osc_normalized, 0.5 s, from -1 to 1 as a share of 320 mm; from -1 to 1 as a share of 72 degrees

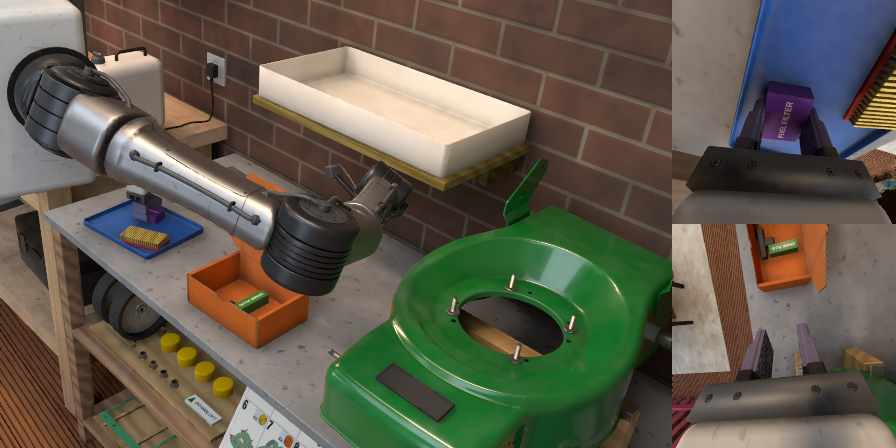R 462 -280 268, -13 48 -86, 96 26 0, 32. L 359 405 24, 0 0 -100, -83 -56 0, 42. Base. Camera -203 -1199 960, 51 71 -49, 83 -55 8

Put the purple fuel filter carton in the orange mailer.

[0.000, 0.000, 0.000, 0.000, 0.000, 0.000, 0.31, -0.003, -0.115, 0.197, 0.001, -0.001, 0.087, 0.14, 0.000, 0.000, 0.000]
